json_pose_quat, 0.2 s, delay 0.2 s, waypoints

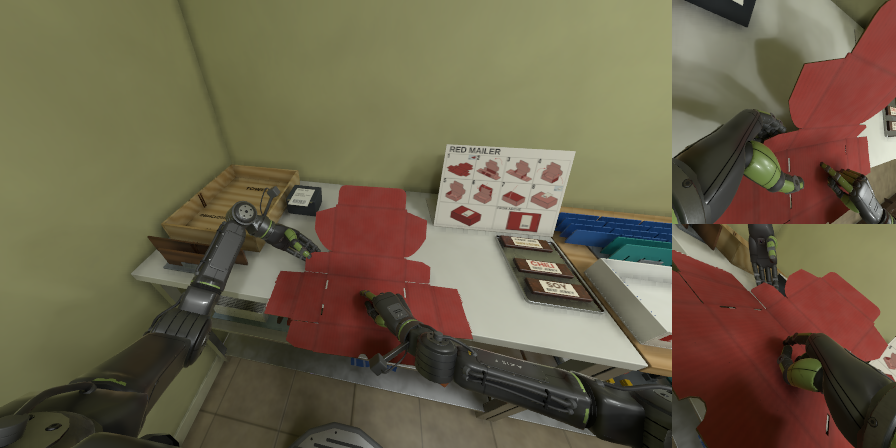R 421 -35 -14, 31 20 -93, 81 47 36, 0, tips 33 78 94, 29 111 121, 5 41 64, -10 37 59, -22 37 54. L 531 168 75, -35 -86 -36, -75 3 66, 76, tips 15 -1 125, 21 -92 125, 4 -92 125, -13 -92 122, -28 -92 108. Base. Camera 105 15 580, 74 14 -66, 18 -98 0
{"right": {"position": [0.421, -0.035, -0.014], "rotation": [0.085, 0.490, 0.852, 0.164], "gripper": 0.000, "thumb": [0.033, 0.078, 0.094], "index": [0.029, 0.111, 0.121], "middle": [0.005, 0.041, 0.064], "ring": [-0.010, 0.037, 0.059], "little": [-0.022, 0.037, 0.054]}, "left": {"position": [0.531, 0.168, 0.075], "rotation": [0.554, 0.687, -0.457, 0.110], "gripper": 0.076, "thumb": [0.015, -0.001, 0.125], "index": [0.021, -0.092, 0.125], "middle": [0.004, -0.092, 0.125], "ring": [-0.013, -0.092, 0.122], "little": [-0.028, -0.092, 0.108]}, "base": [0.000, 0.000, 0.000]}

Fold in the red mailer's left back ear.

{"right": {"position": [0.420, -0.038, -0.020], "rotation": [0.081, 0.494, 0.852, 0.151], "thumb": [0.033, 0.078, 0.095], "index": [0.026, 0.103, 0.124]}, "left": {"position": [0.505, 0.168, 0.083], "rotation": [0.585, 0.674, -0.427, 0.150], "thumb": [0.015, -0.002, 0.125], "index": [0.021, -0.091, 0.126], "middle": [0.003, -0.091, 0.125], "little": [-0.028, -0.094, 0.108]}, "base": [-0.001, -0.001, 0.000]}
